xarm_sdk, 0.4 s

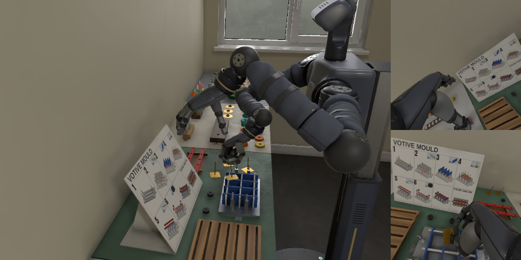R 389 102 145, 2 45 -89, 97 -21 -9, 0, tips 18 38 106, 19 52 108, 7 45 64, -10 42 57, -22 41 52. L 449 399 426, 0 0 -100, -100 0 0, 96, tips 15 12 123, 21 -106 124, 4 -106 125, -13 -107 122, -28 -104 102. Base. Camera 319 1250 813, 16 -90 -41, -98 -17 -1
right.set_servo_cartesian([389.3, 101.9, 144.9, -174.5, -26.3, 75.1])
right.set_gripper_position(0)
right.move_thumb(17.6, 37.7, 105.9)
right.move_index(19.4, 52.4, 107.9)
right.move_middle(6.5, 45.0, 64.1)
right.move_ring(-9.7, 42.1, 57.5)
right.move_little(-21.6, 41.2, 52.5)
left.set_servo_cartesian([449.3, 399.3, 426.2, 180.0, 0.0, -90.0])
left.set_gripper_position(850)
left.move_thumb(15.1, 12.0, 123.1)
left.move_index(21.1, -105.7, 124.2)
left.move_middle(4.0, -106.2, 125.3)
left.move_ring(-12.5, -106.9, 121.5)
left.move_little(-28.1, -104.4, 102.2)
base.move(0.0, 0.0, 0.0)

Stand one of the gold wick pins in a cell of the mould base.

right.set_servo_cartesian([376.9, 143.7, 132.5, -173.9, -27.2, 78.9])
right.move_thumb(17.7, 40.5, 104.8)
right.move_index(20.0, 48.7, 105.9)
right.move_middle(6.5, 45.0, 64.0)
right.move_ring(-9.7, 42.3, 57.3)
right.move_little(-21.1, 40.4, 53.2)
left.set_servo_cartesian([449.6, 399.5, 426.4, 180.0, -0.1, -90.0])
